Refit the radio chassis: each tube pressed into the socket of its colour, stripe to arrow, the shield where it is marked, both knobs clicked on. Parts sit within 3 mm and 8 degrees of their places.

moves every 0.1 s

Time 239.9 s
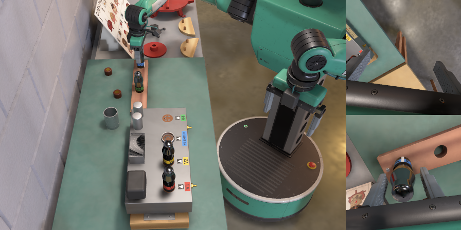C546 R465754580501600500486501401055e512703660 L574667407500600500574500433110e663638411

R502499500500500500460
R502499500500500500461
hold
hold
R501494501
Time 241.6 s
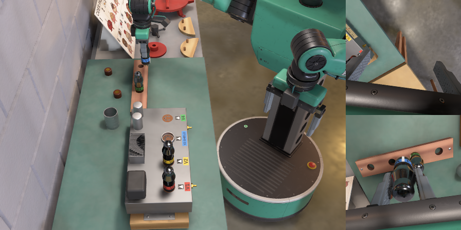C546 R473722548501600502496502400038e489679635 L574667407500600500574500433110e663638411

R516495447499495500500e479467454
R516496447499495500500e482468451
R516499447499495500500
R515499447499496500500
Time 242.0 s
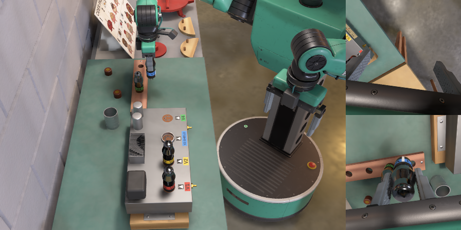C546 R480721523500600501504501400038e481666615 L574667407500600500574500433110e664638411

R515499448500496500500
R515498448500496500500
R515498447499495500500e495485444
R515499447499495500500e499485444
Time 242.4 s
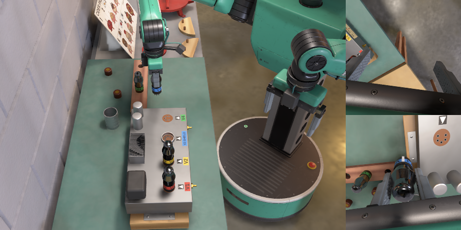C546 R485720503500600502509502400038e478659592 L574667407500600500574500433110e664638411

R515498446499495501500
R515499447499496501500
R515499448499496500500
R514499449499496500500
